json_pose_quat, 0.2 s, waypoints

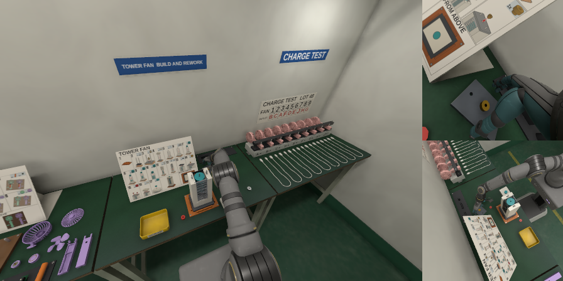R 661 -95 30, 0 0 -100, 94 35 0, 81, tips 13 -10 103, 20 89 104, 5 86 107. Base. Camera 22 127 775, 75 -29 -60, -36 -93 0
{"arm": {"position": [0.661, -0.095, 0.030], "rotation": [0.001, 0.571, 0.821, 0.001], "gripper": 0.081, "thumb": [0.013, -0.010, 0.103], "index": [0.020, 0.089, 0.104], "middle": [0.005, 0.086, 0.107]}, "base": [0.000, 0.000, 0.000]}

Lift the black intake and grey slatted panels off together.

{"arm": {"position": [0.652, -0.090, 0.087], "rotation": [0.000, 0.575, 0.818, 0.000], "thumb": [0.013, -0.011, 0.103], "index": [0.020, 0.090, 0.105], "middle": [0.005, 0.089, 0.106]}}
